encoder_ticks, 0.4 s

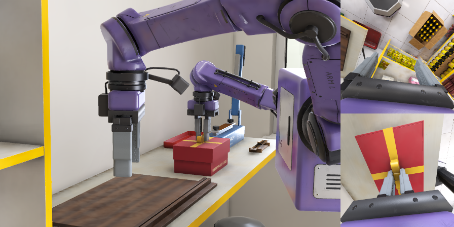R joints 138 110 63 82 -57 -136 -48, 307 -698 948, -1 0 -100, -95 31 0, 17. L joints 164 46 29 115 -21 -94 67, 426 252 1076, 0 0 -100, 0 100 0, 94. Torso joints 721. Base. Camera 294 1179 1290, 6 -99 -14, -100 -7 1
3621,3299,2762,2983,1395,506,1505,17,3911,2569,2383,3361,1811,983,2811,94,721,0,0,2048

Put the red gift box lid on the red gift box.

3623,3297,2758,2975,1398,510,1499,50,3910,2568,2383,3360,1812,983,2812,94,721,0,0,2048
